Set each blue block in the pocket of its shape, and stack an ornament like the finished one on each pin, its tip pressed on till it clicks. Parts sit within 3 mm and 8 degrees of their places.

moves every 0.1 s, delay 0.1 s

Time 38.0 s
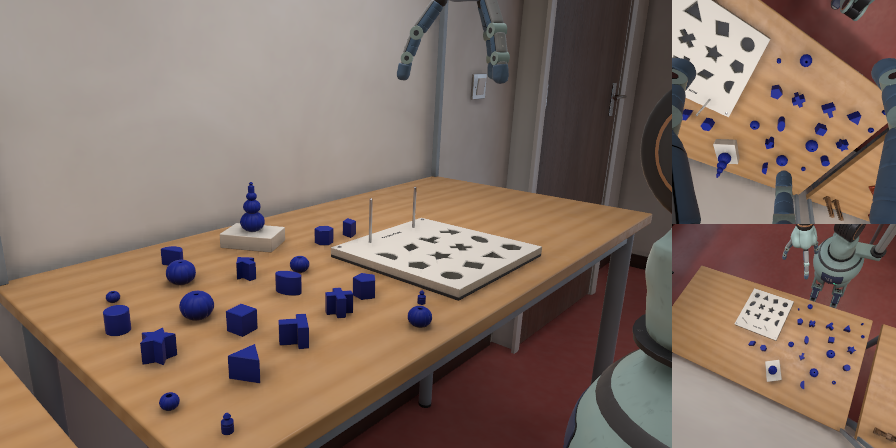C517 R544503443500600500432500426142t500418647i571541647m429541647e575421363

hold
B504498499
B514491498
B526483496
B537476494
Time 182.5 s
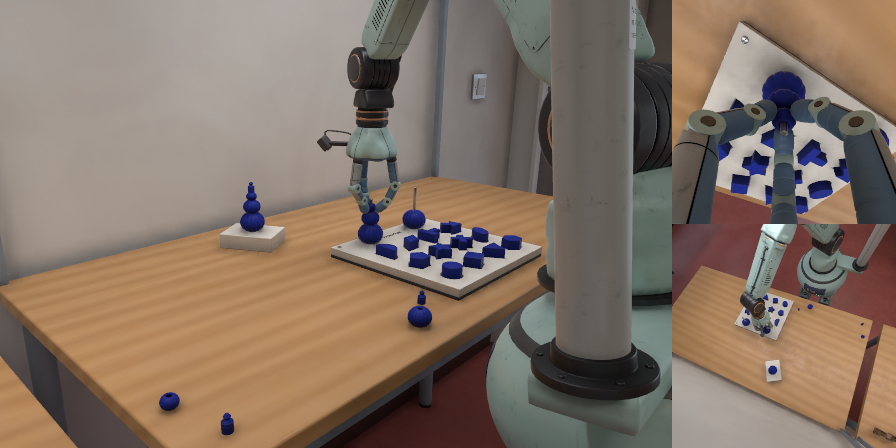C517 R518567507500600500567500574016t500484646i513507646m485508646e543445448

R499499500t500502499i497498499m503498499
Rt500499500i501500500m499500500
Rt500497500i503501500m497501500
Rt500495500i504502500m496502500
R500499500t500491500i508505500m493504500
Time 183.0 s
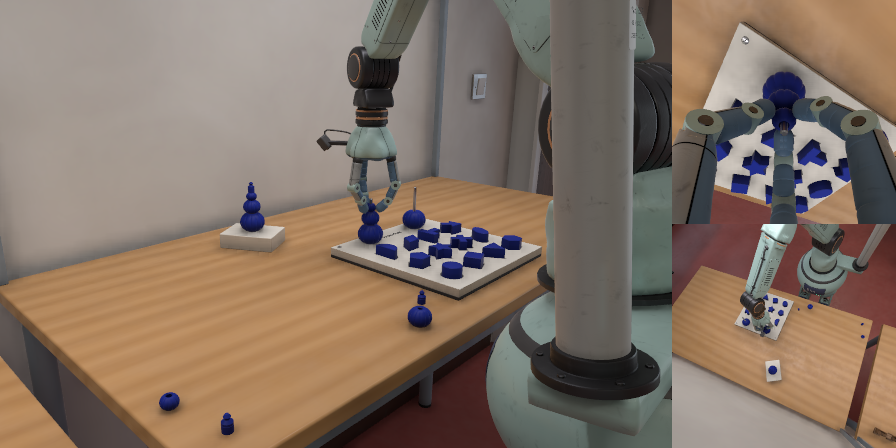C517 R517566507500600500567500574021t500482646i515508646m483509647e543444448

R500492500t500493500i506504500m495503500
R501482500t500496500m497502500
R501473500
R500467500
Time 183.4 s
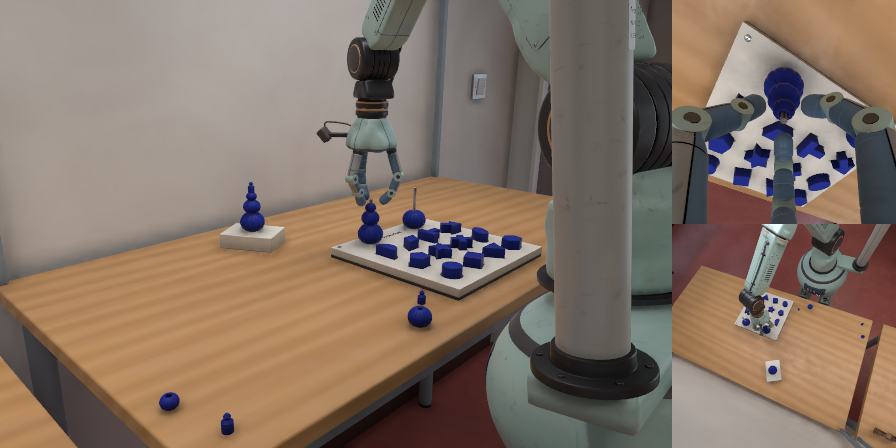C517 R517561507500600500567500574035t500475646i522512646m478512647e544443447

R500467499
R500471500
R500483500
hold
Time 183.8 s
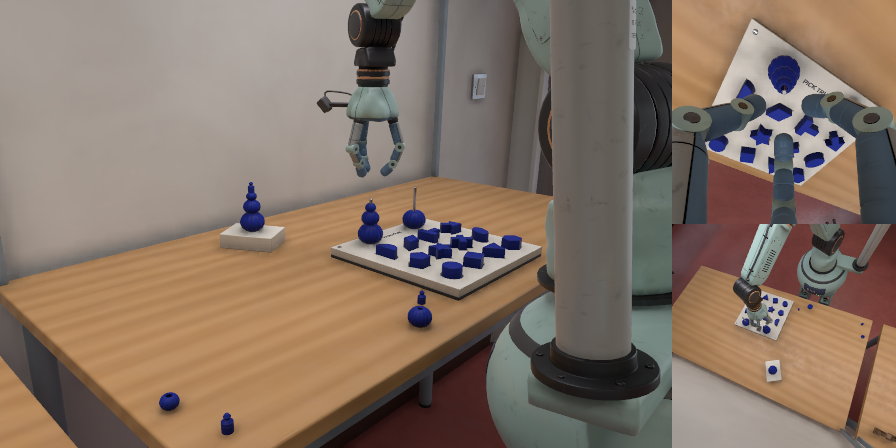C517 R517548507500600500567500574035t500475647i522513646m478513647e547438440

hold
hold
B498500500
B490500500
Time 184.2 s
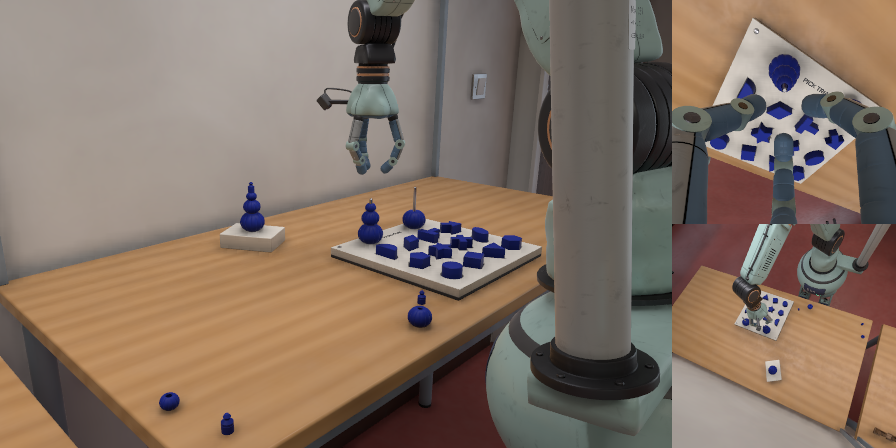C517 R517547507500600500567500574035t500475647i522513646m478513647e547437440

B475501499
B461501498
B453501498
R502498498 B456501498
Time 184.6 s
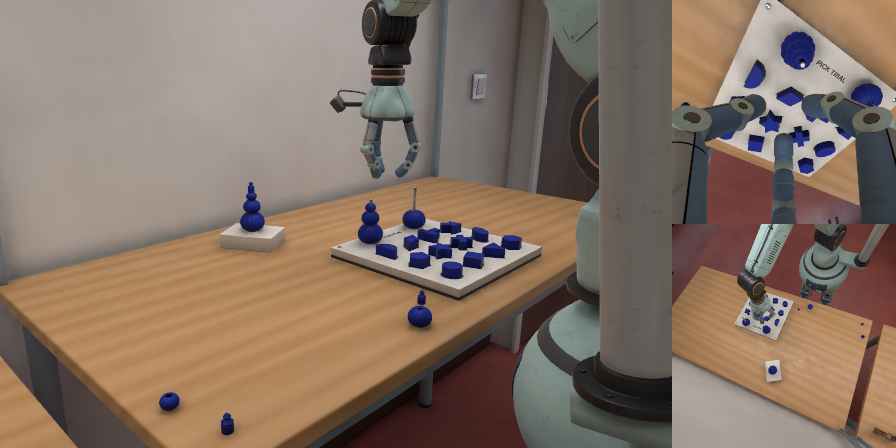C517 R526548499501600500567500574035t500475647i522513646m478513647e554437434

B467501498
B484501499
hold
hold
